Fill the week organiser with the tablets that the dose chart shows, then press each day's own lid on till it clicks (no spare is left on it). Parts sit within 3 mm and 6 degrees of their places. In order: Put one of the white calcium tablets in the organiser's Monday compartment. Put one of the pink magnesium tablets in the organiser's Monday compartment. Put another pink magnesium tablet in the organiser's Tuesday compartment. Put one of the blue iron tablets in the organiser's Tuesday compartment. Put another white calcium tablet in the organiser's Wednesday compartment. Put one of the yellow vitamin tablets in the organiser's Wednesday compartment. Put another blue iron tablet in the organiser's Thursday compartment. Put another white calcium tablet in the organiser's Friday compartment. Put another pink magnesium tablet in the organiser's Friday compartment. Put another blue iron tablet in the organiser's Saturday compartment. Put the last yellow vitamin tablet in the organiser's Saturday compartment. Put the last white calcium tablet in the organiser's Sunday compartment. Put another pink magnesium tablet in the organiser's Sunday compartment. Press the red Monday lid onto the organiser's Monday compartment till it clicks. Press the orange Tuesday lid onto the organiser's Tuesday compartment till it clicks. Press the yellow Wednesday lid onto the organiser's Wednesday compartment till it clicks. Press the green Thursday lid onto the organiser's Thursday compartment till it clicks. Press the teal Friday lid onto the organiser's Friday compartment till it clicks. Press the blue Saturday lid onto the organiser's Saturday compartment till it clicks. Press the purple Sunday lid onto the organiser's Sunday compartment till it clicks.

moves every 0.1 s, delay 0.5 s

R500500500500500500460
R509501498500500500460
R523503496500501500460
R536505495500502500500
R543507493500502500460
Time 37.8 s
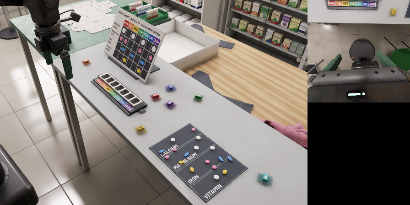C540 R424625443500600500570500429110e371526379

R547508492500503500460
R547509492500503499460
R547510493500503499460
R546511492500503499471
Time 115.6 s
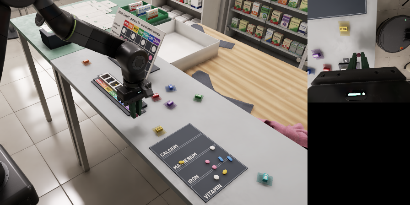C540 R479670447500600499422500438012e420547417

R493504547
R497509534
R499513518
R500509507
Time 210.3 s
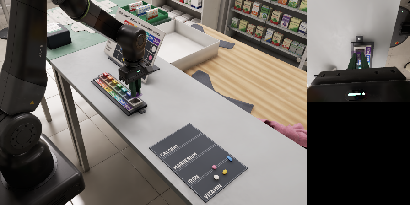C540 R481669466500600500423500436012e434539430

R500501498
R500503498
R500504498
R500505499
R500507499
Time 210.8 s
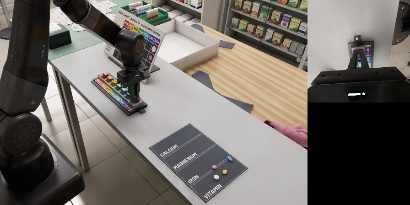C540 R480672466500600500422500438012e435540432

R499509499
R499512499
R499515499
hold
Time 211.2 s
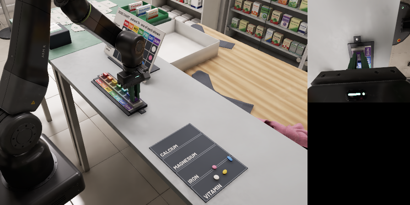C540 R481674465500600500422500438012e436541433

hold
hold
R499508499
R499502499500501501518
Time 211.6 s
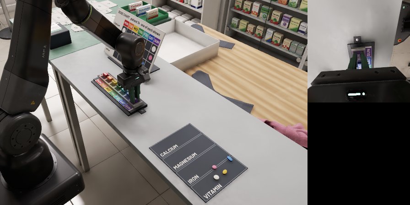C540 R481675465500600500422501438012e437541433

R499501499
R499500499500500500500
hold
R499499498
R499492498
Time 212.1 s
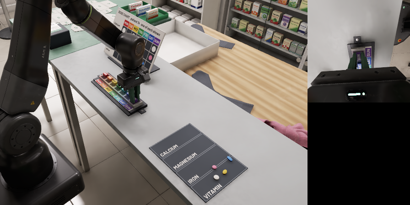C540 R481675465500600500422501438012e436541433

R499481499500500500540
R497468498500500500540
R494461495500500500540
R486460489500500500540
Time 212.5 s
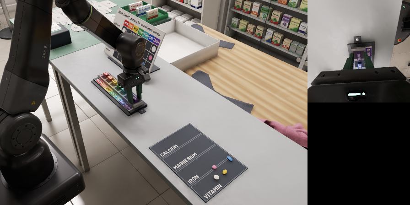C540 R481675466500600500422500438030e436541433

R478464483
R475473480
R477482481
R486491488
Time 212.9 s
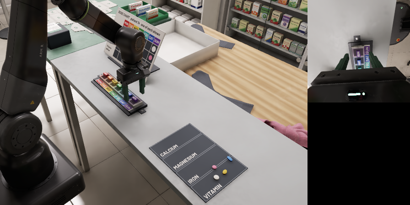C540 R480665465500600500422500438080e430536425

R495497496
hold
hold
hold
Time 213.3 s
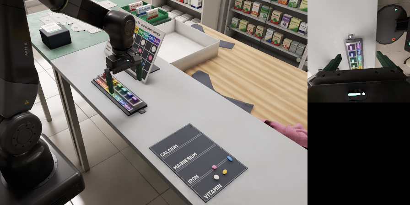C540 R471651458500600501422501438110e419529411

hold
hold
hold
hold
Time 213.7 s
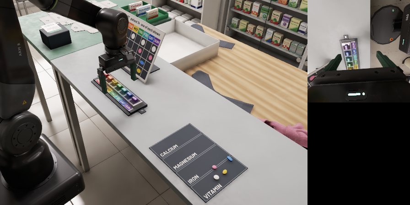C540 R469650456500600500422500438110e418529410

hold
hold
hold
hold
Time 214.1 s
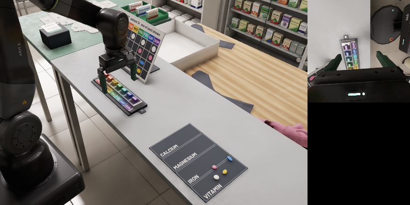C540 R469650456500600500422500438110e418529410

hold
hold
hold
hold
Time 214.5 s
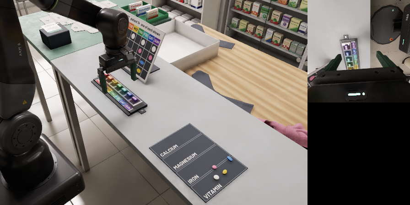C540 R469650456500600500422500438110e418529410

done
